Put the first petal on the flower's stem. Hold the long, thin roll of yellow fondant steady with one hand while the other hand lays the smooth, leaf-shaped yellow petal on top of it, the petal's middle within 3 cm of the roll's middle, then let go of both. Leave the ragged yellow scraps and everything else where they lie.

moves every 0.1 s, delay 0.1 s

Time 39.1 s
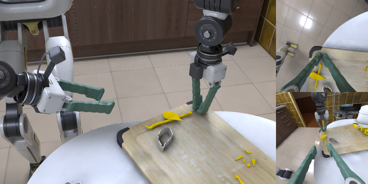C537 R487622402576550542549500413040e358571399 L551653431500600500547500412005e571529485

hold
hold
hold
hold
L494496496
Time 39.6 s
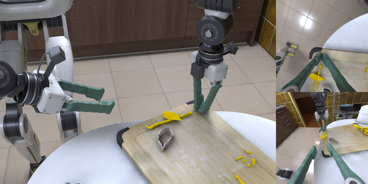C537 R487622402575550542549500413040e359571399 L552653432500600500547500412005e571529486

L487492492500501500500
L480494488500504500500
L478498488500505500500
L484500491500504500500
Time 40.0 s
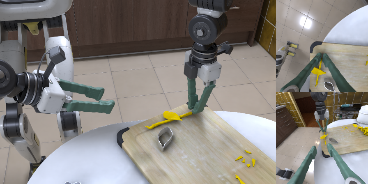C537 R487622402575550542549500413040e359571399 L545651428500600500544500410005e569527482

L492500495500502500500
L497503498
L499506499
L500506500
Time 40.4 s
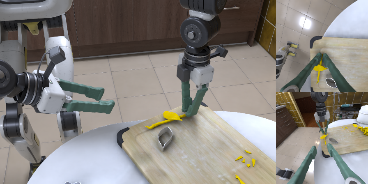C537 R487622402575550542549500413040e359571399 L542652426500600500542500409005e567526477

L501505500
L503503501500501500500
L507501503
L512501505500501500497
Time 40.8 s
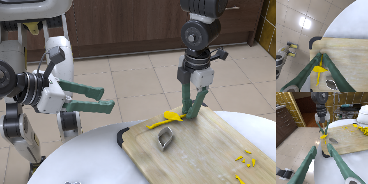C537 R487622402576550542549500413040e358571399 L543653426500600500541500409005e567527476

L515501506500502500500
L517501507500502500500
L519501507500502500500
L517501505500502500505
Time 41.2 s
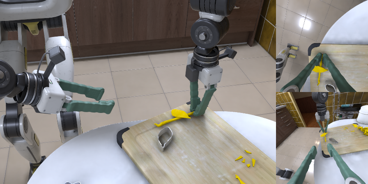C537 R487622402576550542549500413040e359571399 L549653429500600500539500408003e569528481

L514501504500502500500
L508501503
L503500501500501500497
hold
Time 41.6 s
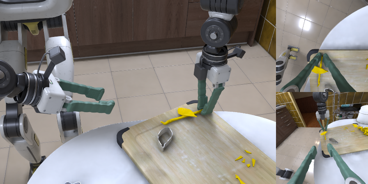C537 R487622402575550542549500413040e358571399 L554654430500600500537500407006e570528485

L500500499
hold
hold
hold
L500499500500500500513
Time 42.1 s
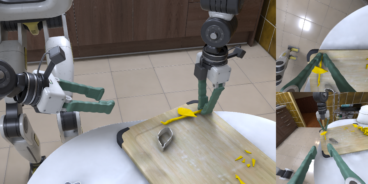C537 R487622402575550542549500413040e359571399 L554654430500600500536500407003e570528484

L500498500
hold
L500498500
L500494500
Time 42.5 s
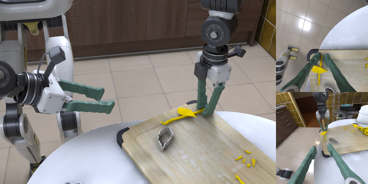C537 R487622402575550542549500413040e359571399 L554653430500600500536500407016e570528485

L500488500500499500506
L498483500500496500500
L496481500500491500508
L493486501500483500500
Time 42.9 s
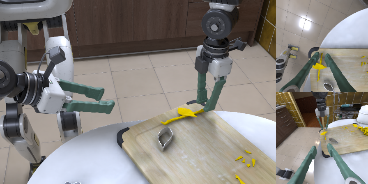C537 R487622402576550542549500413040e359571399 L553647430500600500540500408024e571526487

L491492502501476500509e501502502
L489496502501472500500
L488497501500470500508
L488498501500469500500
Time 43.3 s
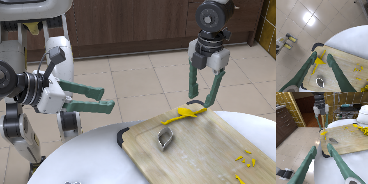C537 R487622402575550542549500413040e358571399 L549644431500600500570500429040e571526488

L488498502500469500508
L488498502500470500500
L488498501500470500509
L488498501500470501500
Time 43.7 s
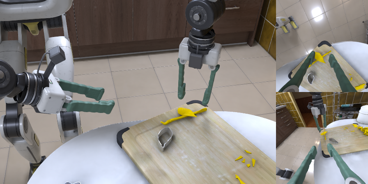C537 R487622402575550542549500413040e358571399 L544643431501600500594499467055e571526487

L488497502500470501508
L488497502500469500500
L488498502500470500503e499504496
L489498501500472500500
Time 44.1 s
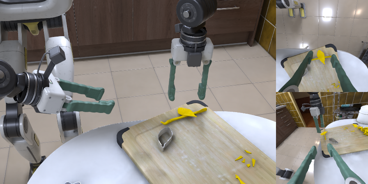C537 R487622402575550542549500413040e358571399 L539642432501600500599499511070e570525486

L491498501500476501500
L494499501500484501500
L497500501500492500500
L499500500
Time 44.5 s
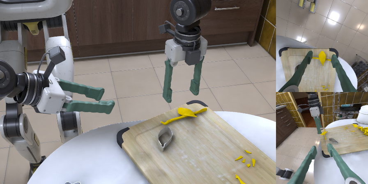C537 R487622402575550542549500413040e359571399 L536641433500600500592500540070e570526485

hold
hold
L502509498
L504518496
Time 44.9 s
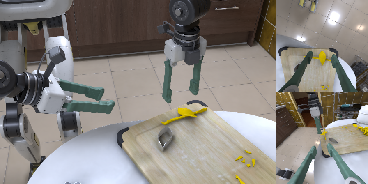C537 R487622402575550542549500413040e359571399 L536641432500600499591500541070e570526485

L505524496
L504524495500499500500
L504517494
L505509493
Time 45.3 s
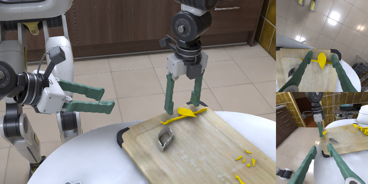C537 R487622402575550542549500413040e359571399 L537651430500600500591499542070e569530481

L508503491500499500500
L511501489500498500500
L512500487500497500500
L512500487500496500500
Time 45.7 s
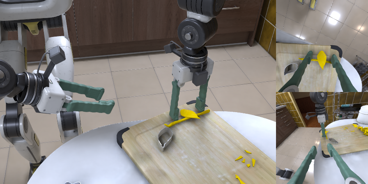C537 R487622402575550542549500413040e359571399 L541653426500600500590500544070e568530478

L510499488499496500500
L506500491499496500500
L503500495
hold
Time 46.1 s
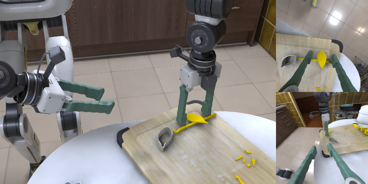C537 R487622402575550542549500413040e359571399 L545653422500600500587500549070e567530476

hold
hold
L502500496500498500500
L505500491500495500500
L508500485500492500500
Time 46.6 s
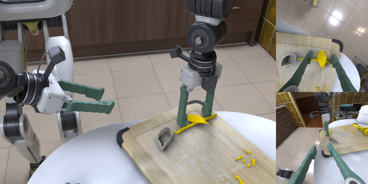C537 R487622402576550542549500413040e359571399 L545653421500600500587500550070e567530476

L509500481500490500500
L511500478500489500500
L512500478500488500500
L512500477500488500500
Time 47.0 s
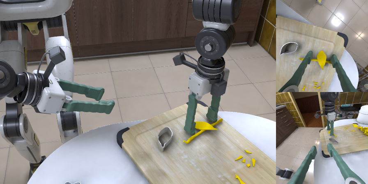C537 R487622402575550542549500413040e359571399 L549653413500600500579500561070e565531471

L512500477500489500500
L512500477500489500500
L511500478500488499500
L510500481499490499500
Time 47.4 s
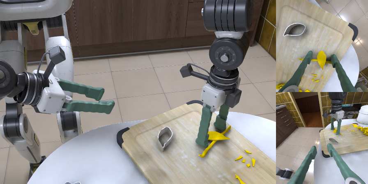C537 R487622402575550542549500413040e359571399 L554653404499600500567500574070e561532464

L509500484499492500500
L505500490500495500500
L502500496
hold
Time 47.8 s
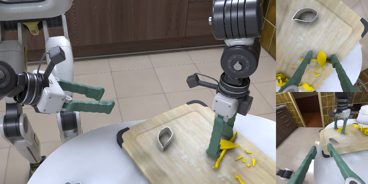C537 R487622402575550542549500413040e359571399 L558653397500600500557500582070e558534459

hold
L500500500499499500500
hold
L500500500500500500500
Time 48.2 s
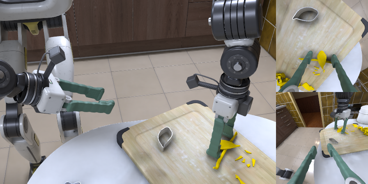C537 R487622402575550542549500413040e359571399 L558653397500600500557500582070e558534459

hold
L498499502
L495495504
L494486504e506495507
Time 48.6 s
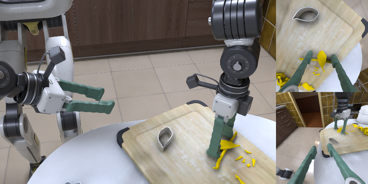C537 R487622402575550542549500413040e359571399 L558652397500600500557500582070e558534459

L494476504
L493467508
L491460513
L489456520
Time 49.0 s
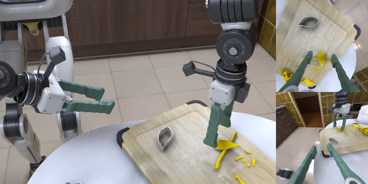C537 R487622402575550542549500413040e358571399 L555643399500600500557500582070e560529464

L487456522
L489465519e509493520
L493477513e509506514
L497490507e505507506
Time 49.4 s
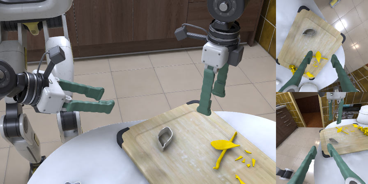C537 R487622402576550542549500413040e358571399 L550625407500600499557501582070e564522474

hold
hold
hold
hold
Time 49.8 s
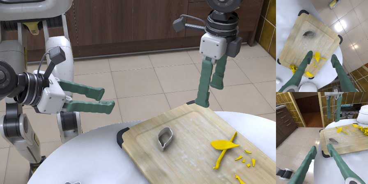C537 R487622402575550542549500413040e359571399 L549623409500600500557500582070e566523476

hold
hold
hold
hold
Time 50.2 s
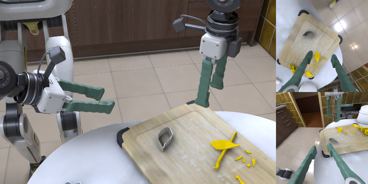C537 R487622402575550542549500413040e359570399 L549623409500600500557500582070e566523475

hold
hold
hold
hold
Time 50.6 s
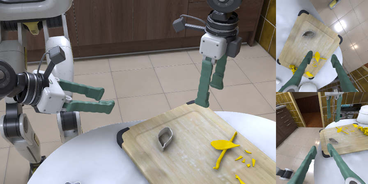C537 R487622402575550542549500413040e359570399 L549623409500600500557500582070e566523475

done
